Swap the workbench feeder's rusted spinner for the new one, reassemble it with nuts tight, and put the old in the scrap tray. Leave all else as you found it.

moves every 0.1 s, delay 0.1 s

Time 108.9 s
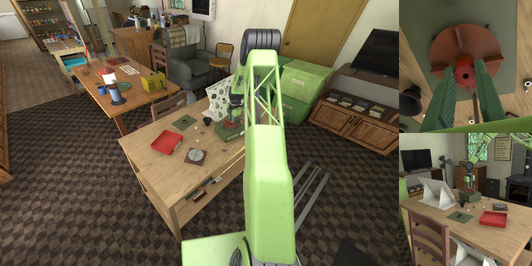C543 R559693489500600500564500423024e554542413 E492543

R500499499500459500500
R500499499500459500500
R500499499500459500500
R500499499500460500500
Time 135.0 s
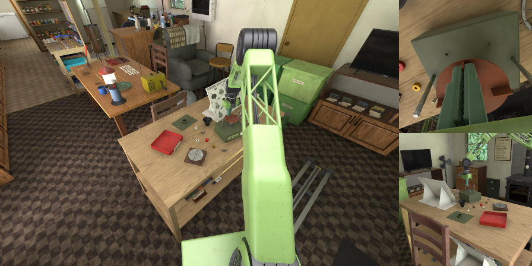C543 R553681496499600501588500547002e550539411 E492543

R480474474499504499500
R472488465500505499500
R468496460500505500500
R468499459499505501500
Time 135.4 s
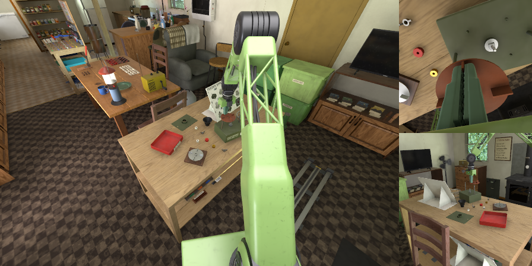C543 R542674482500600501591499541002e543526402 E492543

R469504460499506500500
R468509461499506500500
R469514461499506500500
R471518462499507500500
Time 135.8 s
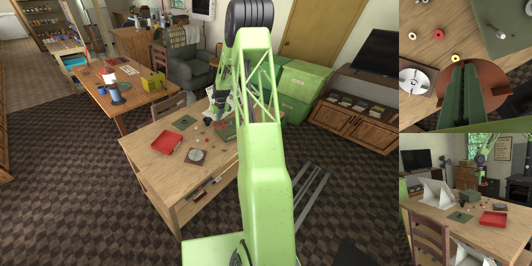C543 R528678464500600500595500532002e534521397 E492543

R470519463500507500500
R470519463500507500500
R471519463499507501500
R471520463499507501500
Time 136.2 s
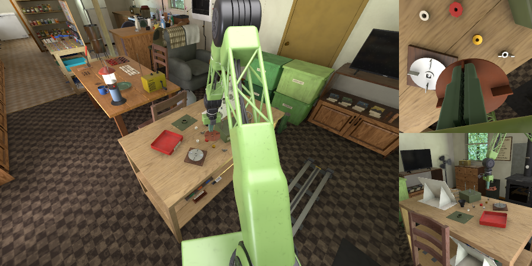C543 R515687448500600500598500522002e524520396 E492543

R471520463500507500500
R470520462500507500500
R470521462499507500500
R471521463499506500500
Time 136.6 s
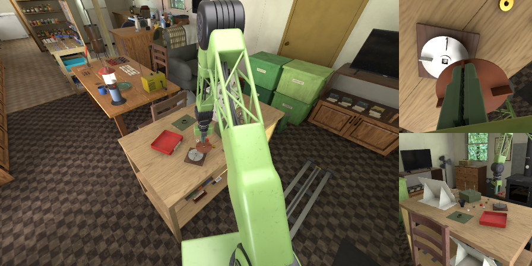C543 R502696431500600500599500511002e511523395 E492543

R470520463500506500500
R470519463500506500500
R471520463500505500500
R472522464499504500500
